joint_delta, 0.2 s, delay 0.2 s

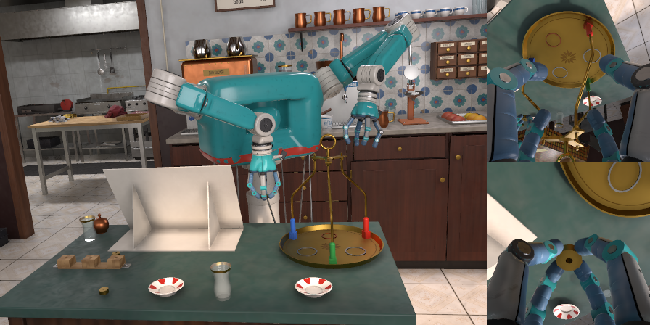R joints 94 48 -99 124 -93 66 -61, 341 -137 180, 0 0 -100, 90 -44 0, 19, tips 0 -17 123, 17 0 123, 0 15 124, -15 0 123. L joints 127 75 -124 135 -71 42 138, 347 202 299, 11 -28 -95, 35 91 -22, 70, tips 0 46 123, 35 0 123, 0 -37 123, -37 0 123. Torso joints 486. Base. Camera 1558 -651 575, -91 34 -22, 36 93 -7

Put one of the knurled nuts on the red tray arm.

R562448564497582543381485t500513494i483499491m501482490r515499492 L296505513427472352252474t500482500i493500500m500510500r510500500 B500500500
